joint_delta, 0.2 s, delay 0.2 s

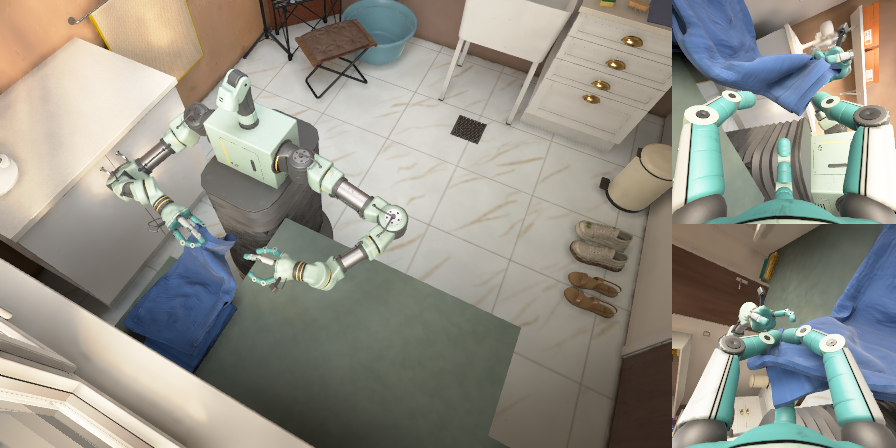R joints 66 28 -49 126 -120 61 -4, 432 81 1020, 18 94 -28, -10 -27 -96, 4, tips 0 -11 145, 10 1 143, -6 8 142. L joints 88 87 -98 117 -24 54 -98, 393 238 957, 20 -97 -16, 20 -12 97, 74, tips 0 45 146, 39 -22 147, -39 -23 146. Torso joints 221. Base. Camera 755 736 2183, -43 -24 -87, -48 88 0

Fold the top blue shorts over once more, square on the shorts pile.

R503474513488420519609518t500524484i471488477m525482477 L526513517534459431618501t500501500i500500500m500500500 B500500500
